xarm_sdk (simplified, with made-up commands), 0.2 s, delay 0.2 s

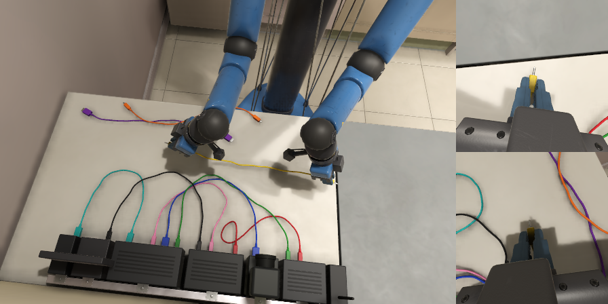R 480 -390 68, -11 -54 -84, -98 19 0, 10. L 529 63 68, 11 41 -91, 97 -26 0, 10. Base. Camera 851 -216 888, -41 -2 -91, -12 99 3
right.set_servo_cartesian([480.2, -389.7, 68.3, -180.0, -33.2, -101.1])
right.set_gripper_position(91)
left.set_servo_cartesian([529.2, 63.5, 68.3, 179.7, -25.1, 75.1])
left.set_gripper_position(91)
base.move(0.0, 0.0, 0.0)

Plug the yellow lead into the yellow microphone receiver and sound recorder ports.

right.set_servo_cartesian([505.8, -350.0, 68.7, -180.0, -33.2, -87.1])
right.set_gripper_position(0)
left.set_servo_cartesian([555.8, 66.1, 69.4, 179.8, -25.1, 63.7])
left.set_gripper_position(0)
base.move(0.0, 0.1, 0.0)
